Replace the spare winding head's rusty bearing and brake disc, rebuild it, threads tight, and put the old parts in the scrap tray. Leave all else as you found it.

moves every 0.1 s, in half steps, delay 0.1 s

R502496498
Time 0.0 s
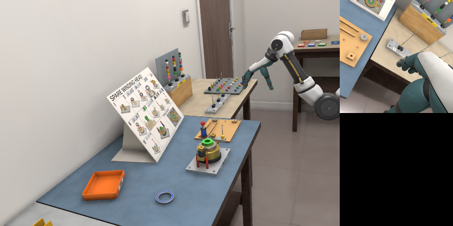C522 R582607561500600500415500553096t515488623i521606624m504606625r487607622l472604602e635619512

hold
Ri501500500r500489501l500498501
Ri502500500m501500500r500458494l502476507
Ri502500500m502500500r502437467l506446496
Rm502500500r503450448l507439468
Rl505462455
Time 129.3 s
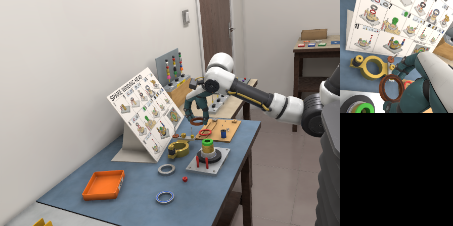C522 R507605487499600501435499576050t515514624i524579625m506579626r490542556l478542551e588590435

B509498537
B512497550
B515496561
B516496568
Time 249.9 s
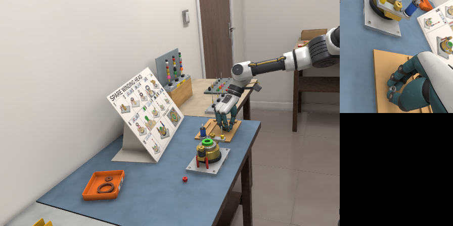C522 R541637528499600500415499447005t515534625i524553626m506554626r490540566l479539559e626563504

Rt500507497i499498498r500500497l500500497
R500494498t500507498i500497499
R500490498m500497499r500500497l501500497
R500480498i499496499r500500497
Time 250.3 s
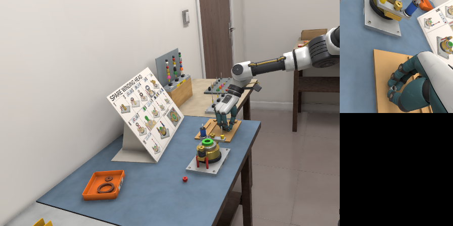C522 R541637529499600499415499447004t515536623i524554625m506555625r490540563l479539557e626563504

R501470496l500501498
R493452487r500500497l500501498
R479434470
R459426448
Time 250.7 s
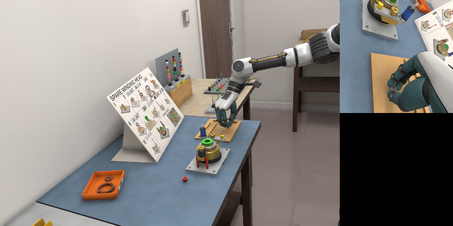C522 R540630527499600500415499447004t515536624i524553625m506554625r490540560l479540554e628558508

R447432428r500501499l500501499
R437438420
R434442416
R434442418r499501499
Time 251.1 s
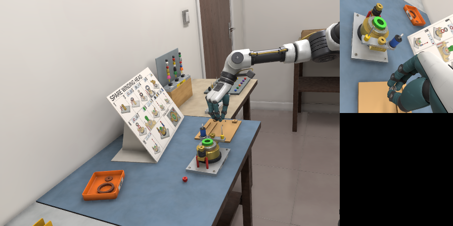C522 R529616513499600500415499447004t515536624i524553625m506554625r490541558l479541553e623563504

R436442418
R442450427
R453462439
R470482458
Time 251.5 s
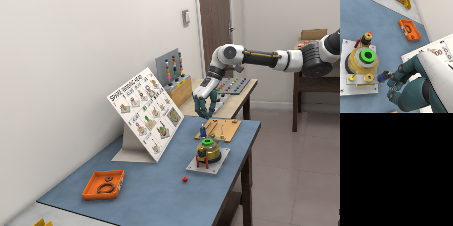C522 R516606498499600500415499447003t515536624i524553625m506554625r490542558l478541553e611571494

R485506477
R496516491
R502510498
hold
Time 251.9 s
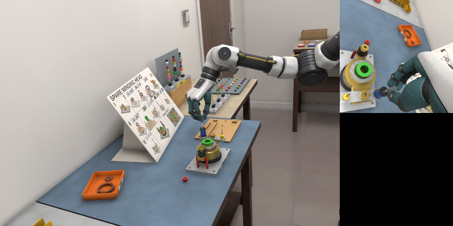C522 R512607494499600500415499447003t515536624i524553625m506554625r490542558l478541553e608573490

hold
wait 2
R502498498
R502502498
R500504498
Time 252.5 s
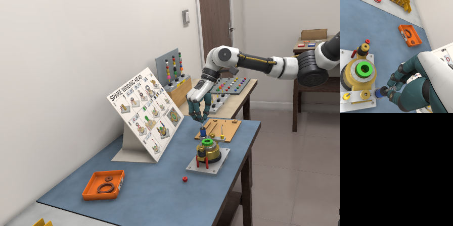C522 R512607494499600500415499447003t515536624i524553625m506554625r490542558l478541553e608573490

R500506498
R502506498
R502508498
R502508498
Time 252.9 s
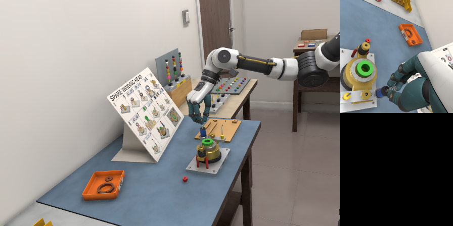C522 R512609494499600499415499447003t515536624i524553625m506554625r490542558l478541553e608574489

hold
hold
hold
R502502498
